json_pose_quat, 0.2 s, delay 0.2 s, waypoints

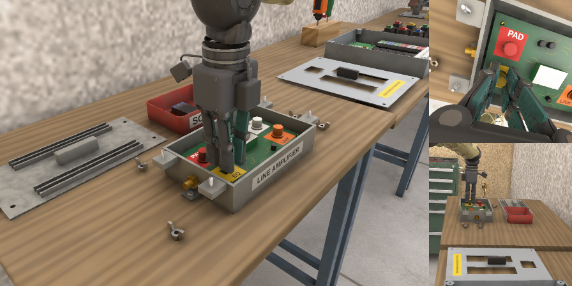R 676 -130 64, 0 0 -100, -21 -98 0, 14. Camera 466 253 352, 44 -73 -52, -86 -51 -1
{"arm": {"position": [0.676, -0.130, 0.064], "rotation": [0.001, -0.995, 0.104, 0.000], "gripper": 0.014}}

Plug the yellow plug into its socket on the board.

{"arm": {"position": [0.676, -0.130, 0.042], "rotation": [0.001, -0.995, 0.099, 0.000], "gripper": 0.000}}
